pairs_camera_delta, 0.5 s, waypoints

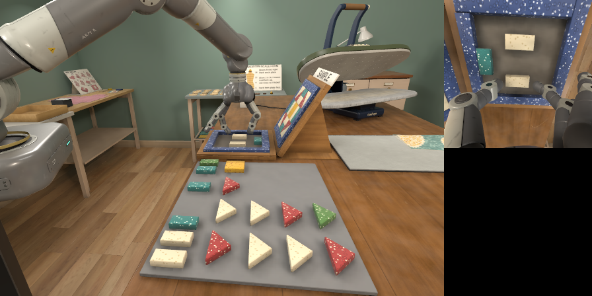R 64 -73 972, 5 93 36, -99 -1 15, 61, tips 0 -43 176, 30 118 163, 0 41 178, -30 118 162. Base. Camera 340, -4 -93 -36

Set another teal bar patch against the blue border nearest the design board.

position x=-24 y=+3 z=-71 grip=+1 thumb thumb_x=+0 thumb_y=+0 thumb_z=-1 index index_x=+0 index_y=+7 index_z=-6 middle middle_x=+0 middle_y=+0 middle_z=+0 ring ring_x=+0 ring_y=+6 ring_z=-5 | base forward=+0 left=+0 turn_left=+0.0
